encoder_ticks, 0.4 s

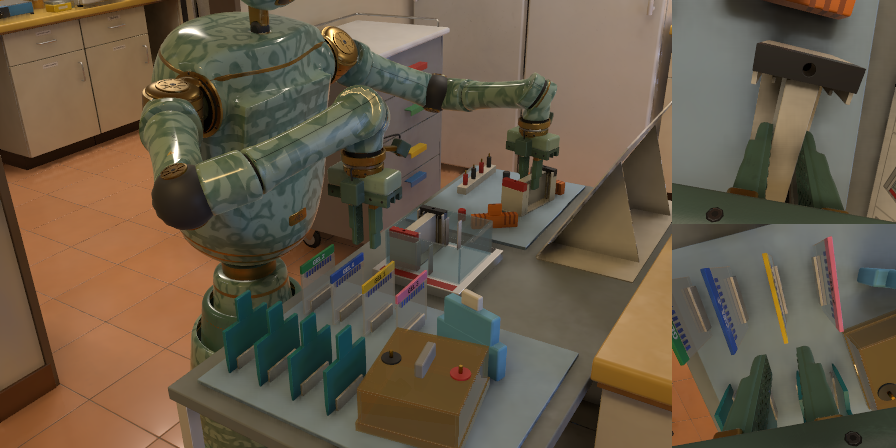R joints 90 47 -70 114 -139 131 -72, 464 -207 190, 1 1 -100, 100 0 1, 22. L joints 50 55 -31 90 109 -128 -40, 505 425 65, -1 0 -100, 97 -24 0, 20. Torso joints 261. Base. Camera 1043 -1094 725, -53 73 -43, 82 57 -5
3077,2579,1256,3340,461,3540,1227,22,2614,2675,1693,3078,3288,591,1591,20,261,0,0,2048

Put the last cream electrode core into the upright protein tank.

3077,2580,1257,3342,461,3540,1227,22,2662,2697,1666,3099,3352,551,1643,0,262,0,0,2048
